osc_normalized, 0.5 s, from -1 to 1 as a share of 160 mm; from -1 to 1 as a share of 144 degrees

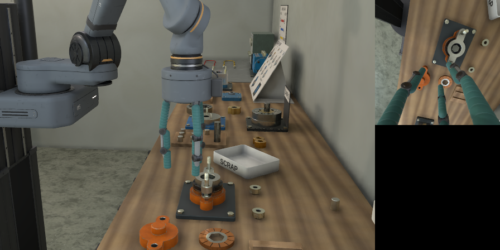R 469 -246 978, 1 -2 -100, 50 86 -1, 67. Base. Camera 549 -1054 1295, -9 96 -28, 100 10 0

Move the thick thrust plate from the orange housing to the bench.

[0.228, 0.461, -0.046, 0.002, 0.000, 0.000, -0.26, 0.000, 0.000, 0.000]
